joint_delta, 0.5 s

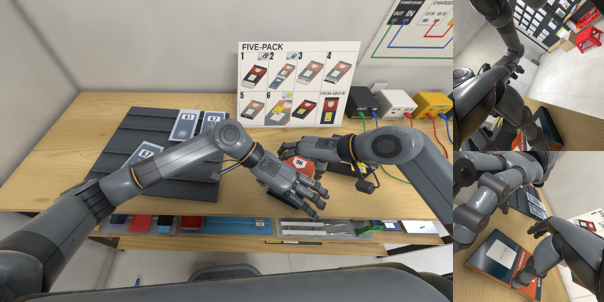R joints -20 56 16 127 -97 66 142, 394 -236 84, 13 4 -99, 60 79 11, 96, tips 17 -11 122, 29 104 124, 6 106 125, -13 40 67. L joints 43 24 -56 99 -79 63 98, 306 -174 90, -5 -48 -88, 70 61 -38, 96, tips 17 36 108, 32 -129 107, 6 -130 108, -20 -129 105. Torso joints 637. Base. Head -4 53. Camera 124 -6 533, 60 -4 -80, -7 -100 0

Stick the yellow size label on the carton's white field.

R594607521457611641399455t500528501i498474501m500477500r500500500 L500500500501500500500500t500489509i499507506m500507504r501508507 B500500500
